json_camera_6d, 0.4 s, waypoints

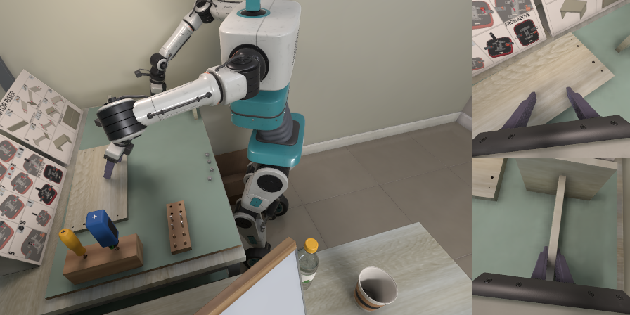R -415 -225 1321, -30 75 59, -27 -66 70, 16. L -481 38 1039, -47 59 66, 13 -69 71, 79. Base. Camera 1534, -4 -72 -69
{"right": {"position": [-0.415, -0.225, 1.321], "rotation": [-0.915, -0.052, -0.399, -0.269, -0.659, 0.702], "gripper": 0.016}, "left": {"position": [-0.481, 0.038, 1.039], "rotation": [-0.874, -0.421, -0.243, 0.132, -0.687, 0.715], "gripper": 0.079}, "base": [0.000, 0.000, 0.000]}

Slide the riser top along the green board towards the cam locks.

{"right": {"position": [-0.415, -0.224, 1.322], "rotation": [-0.914, -0.056, -0.402, -0.269, -0.657, 0.704], "gripper": 0.000}, "left": {"position": [-0.476, 0.050, 1.051], "rotation": [-0.876, -0.419, -0.238, 0.136, -0.689, 0.712], "gripper": 0.080}, "base": [0.000, 0.000, 0.000]}
